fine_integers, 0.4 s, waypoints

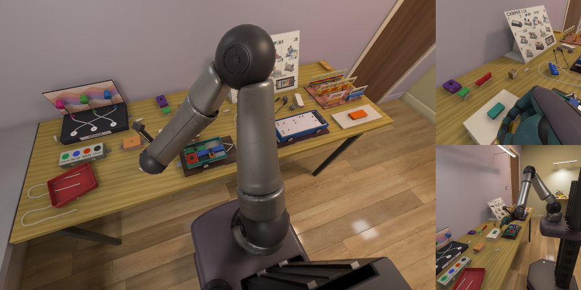R 475 185 140, 57 29 -77, 45 -89 0, 2, tips 16 35 124, 16 59 125, 7 45 63, -10 43 57, -22 42 51. Base. Camera 9 132 733, 52 -18 -83, -32 -95 0
47456,18509,14029,-27352,-6543,-9928,190,1621,3498,12418,1564,5917,12541,697,4458,6316,-991,4266,5666,-2204,4169,5139,0,0,0

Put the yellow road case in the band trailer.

46455,13183,13411,-29051,-2271,-10473,0,1722,4003,12332,1659,5423,12367,598,4452,6391,-1071,4316,5567,-2176,4171,5124,-16,23,0
